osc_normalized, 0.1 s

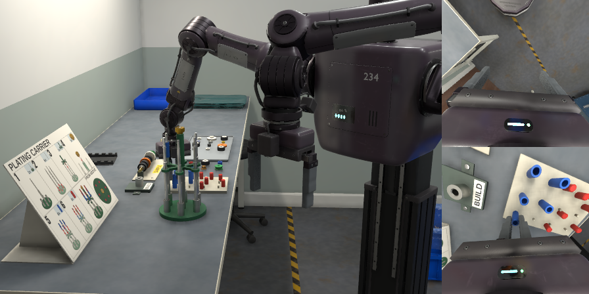R 123 -704 56, 0 0 -100, -92 40 0, 15. L 506 77 315, 0 0 -100, 0 100 0, 110. Base. Camera 1198 642 659, -67 -69 -28, -72 70 -1

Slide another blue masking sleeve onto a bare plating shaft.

[0.001, 0.001, 0.018, 0.000, 0.000, 0.000, 1.00, 0.000, 0.000, 0.000, 0.000, 0.000, 0.000, -1.00, 0.000, 0.000, 0.000]
